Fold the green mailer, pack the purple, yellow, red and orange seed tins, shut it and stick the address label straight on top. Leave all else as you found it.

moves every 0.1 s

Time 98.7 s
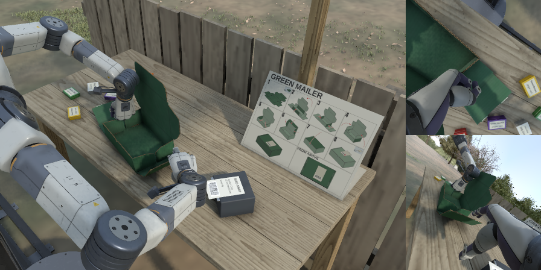C540 R478715455487586549479449583088t516495625i524596626m506600625r490540566l478539560e460650347 L410725554457552574486415551000t535435602i520458564m506460564r490463558l478463555e364646563

R501534505508500502500t500513500i500491499m500488500e486541507 L497511502
R498532510508499502500t499511500i500491499m500488500e484544512
R494522517507497502500t499513500i500488500m500488500e486539515
R490511522506495502500t500514500i500487500m500488500e491531517
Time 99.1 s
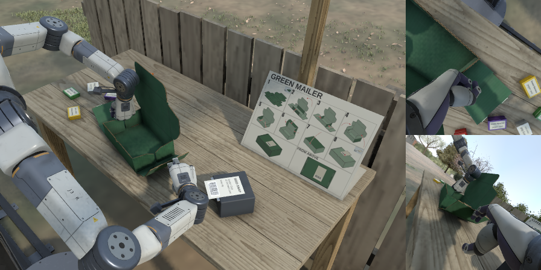C540 R475726459483579559478439576060t515509624i524583625m506585625r490540566l478539560e454667351 L410725554457552574486415552000t535435602i520458564m506460564r490463558l479462554e364646563

R489498525505494502500t500512500i500488500m500488500e494524516 Ll499500502
R490488524504494501500t500510500i500488500m500488500e497516514
R489485523504494501500t500509500i500495500m500493500e500511513
R489485523504494502500t500502500i500495500m500495500
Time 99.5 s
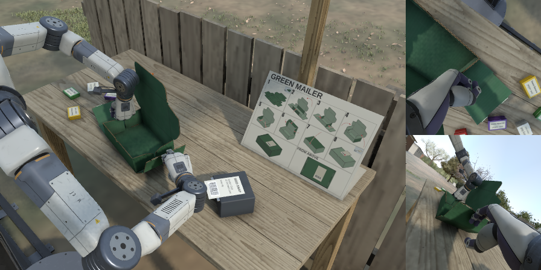C540 R470721469476575562473433569035t515522624i524571625m506572625r490540566l478539560e453675358 L410725554457552574486416552000t535435602i520458564m506460564r490463558l478463555e364646563

R488487525504493502500t500503500m500497500 Li501500500
R488491525504493502500t500502500 Ll500499501
R487493526504493502500t501513497i499494499m500494498r500501498l501500498 Lr500499502
R486495527502494502500t502522494i499489497m500489496r500500497l501500497
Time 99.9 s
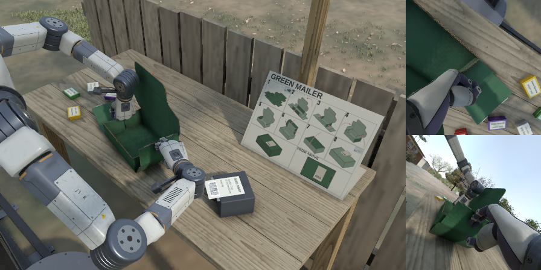C540 R464716479468570564468429562023t515529623i523566625m506567624r490540565l479539559e454679366 L410725554457552574486415551000t535435602i521458563m506460563r490463558l478463554e364646563

R485498527501495501500t500499500i500501500m500501500r500500501l501500500e505506520 Ll500499502
R485499527500496500500i501506501m500505502r500500502 Li499499501r500498503
R485503526495498498500i501510503m500508503r500500502l500500502
R485506525490499495500i501508502m500503501
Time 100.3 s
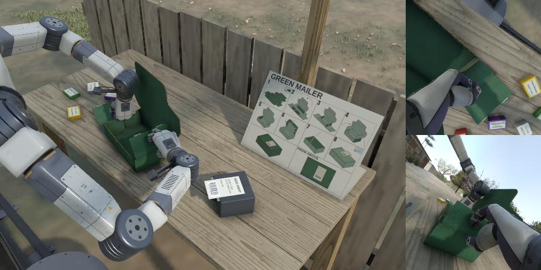C540 R457716489466573559464432564029t515525624i524568625m506569625r490540566l479539559e456681374 L410725554457552574486415551000t535435602i521458563m506460563r490462558l478462555e364646563

R488509520486499492500 Ll500499502
R492510515484499490500i501505501
R494512511483499490500
R495512508483499490500e521477516
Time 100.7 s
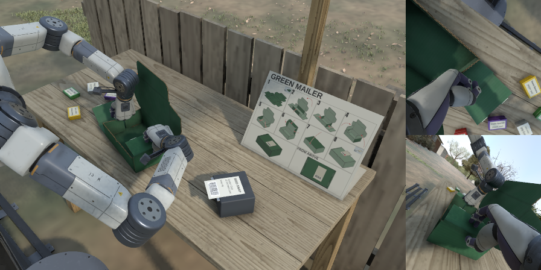C540 R454719494474587543456450574032t515524624i524573626m506569624r490540566l479539560e464674380 L410725554458552574486415551000t535435602i520458564m506460564r490462558l478462555e364646563

R495513506483497490500i500499499e520477518 Ll500499501
R496512505483496490500i499496499
R496512504483496490500
R498511503483497489500t500501500
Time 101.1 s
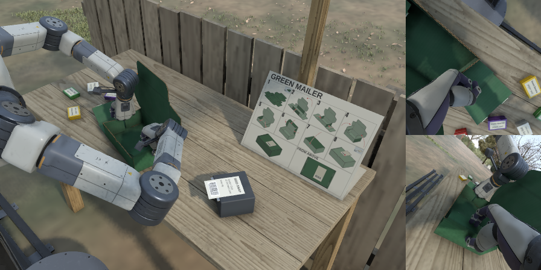C540 R452724495489598518446479581031t515524624i524570625m506570625r490540566l479539560e471666388 L410725554458552574486415551000t535435602i520458564m506460564r490462558l478462554e364646563

R499511503483498489500t501506499i500497499m500498500r500500499l500500499
R499511503483500489500t501507499m500497499r500500497l500500497
R500508503487500492500i500497499
R501505502m500497499r500500497
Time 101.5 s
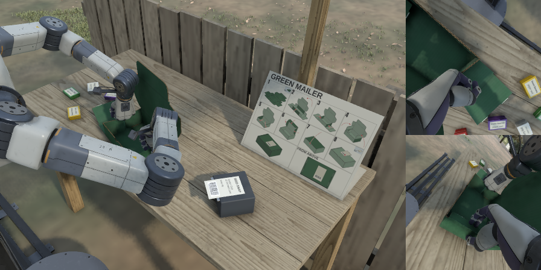C540 R452726494502600498444503583026t515527624i524567624m506569624r490540563l479539557e475661398 L410725554458552574486415551000t535435602i520458564m506460563r490462558l478462554e364646563

Rt500505499r500500497l501501498 Ll500500501
Rt500506499l501501498 Li500501500
Rt500503499m500499500r500500497l501501498 Lr499499503
Rt500501500i500500501r500501498l500500498
Rl500501498
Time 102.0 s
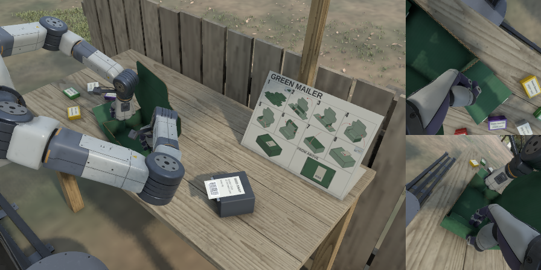C540 R452727494502600497444503583025t515528623i524567625m506569624r490540560l479540554e475661398 L410725554458552574486415551000t535435602i520459563m506460563r490463558l478462554e364646563

R501503501500500501500t501510497i499495499m500495499l499500500
R502503500502500502500t501511497r500501501l500500501 Li500499501r500498503
R503503499504501503500t501512497i499495499m500494499
R502502499505501504500t501511498i500495499
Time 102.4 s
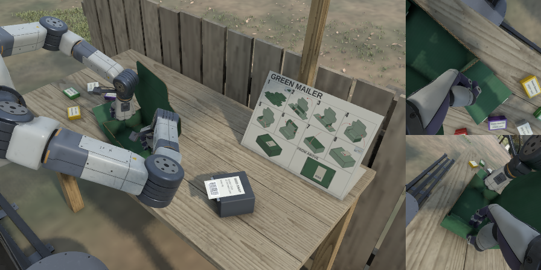C540 R453727494500600500444500583021t515531623i523566625m506567624r490541560l478540555e474661396 L410725554458552574486415551000t535435602i521458564m506460563r490462558l478462554e364646563

R502502499505500504500t501511498i500494499m500494499
R502503499506500505500t501512497i499493498m500493498
R501503498507500506500t502512497i499491498m500492498
R502503498508500506500t502514496i499491498m499492497 Ll499500501
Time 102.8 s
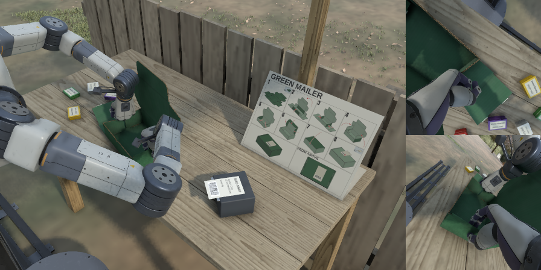C540 R453727493494599510445489583015t514534623i523564625m506565624r490542561l479540555e473664391 L410725554458552574486415552000t535435602i521458564m506460563r490462558l478462554e364646563

R502504498509500507500t503514496i499490498m499491497
R503504498510500507500t503515495i499489497m499489496
R503504498510500507500t503516494i498488496r500500499 Li501500500l500500501
R502505498509500507500t503516494i498486495m500487494l500500499 Ll501500501
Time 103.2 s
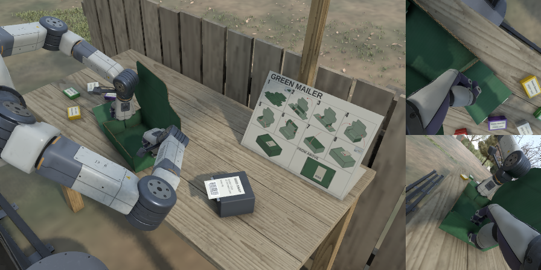C540 R453727492485596523447472580013t514537622i524564625m506565625r490542561l479540555e469668385 L410725554458552574486416552000t535435602i521458564m506460563r490462558l477463554e364646563

R502504499507500506500
Rt504517494i498485494m500485493e497504496
Li500499500r500498504l501499501
Rt504518494i498483494m499484493r499500499
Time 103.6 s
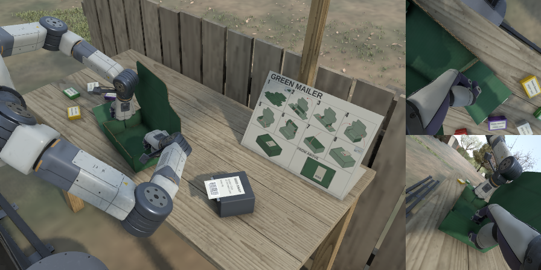C540 R453727492481594529448465578012t514537622i523564625m507565625r490541560l478540554e468670384 L410725554458552574486416552000t535435602i521458563m506460563r490462558l478463555e363646563

Rt504519493 Li499499501
R500504501497500499500t505520492m499483492l500501499 Li499500501
R499505502492500496500t505521491i498482493r500501499 Lr499498503
R499507503489499493500t505522491i497481493m499482491r500501498l501501498
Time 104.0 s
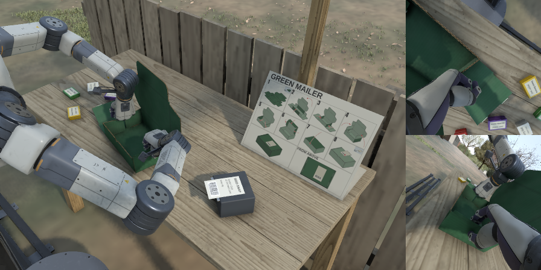C540 R453727492484595525447470580012t514538622i524564625m507564625r490542559l478541553e469668385 L410725553458552574486415552000t535435602i520458564m506460563r490462559l479462555e364646563

R499509503487499492500t505521491 Ll499499500
R499510502487500492500t504520492i497483494r500501498
R500513502488500493500i498484494m499485493l500500499
R500516501490500494500m499486494 Ll500500501
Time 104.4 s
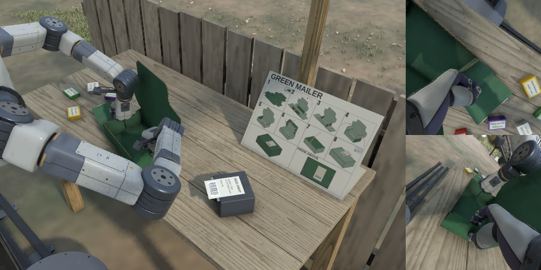C540 R453727493494599509445489583011t514536622i523562625m506562624r490543557l479541552e473663391 L410725554458552574486415551000t535435602i520458563m506460563r490462559l478462554e364647563

R500518500492500496500t504523491i499488496m499488496e502497513 L497511502
R501520500492500497500m499489496 L497512502r500499503
R501522500492500496500
R501522500493500497500 Li500500501
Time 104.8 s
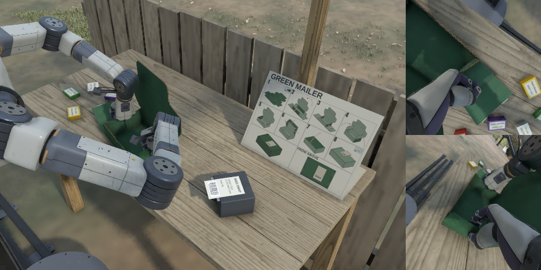C540 R453728493501600501445500583009t514536622i523559624m506560623r490543556l478541551e475660396 L410725553457552574486415551000t535435602i520458563m506460563r490462559l478462555e364647563

hold
Rt504522491i499492498m500492498r500500499 Ll501500501
hold
Lr500499502
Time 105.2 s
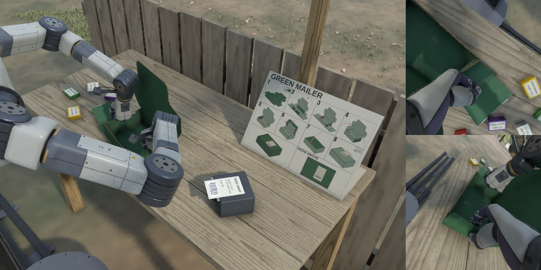C540 R453729493502600499445502583008t514536622i523558623m506559622r490543556l478541551e475660397 L410725553457552574485416552000t535435602i520458564m506460563r490462559l478463555e364647563

hold
R501517499t502514496i499495499m500496499
R501513499t500502500i500499500m500499500
R501509500t500498500i500502500m500502500 Ll500500499
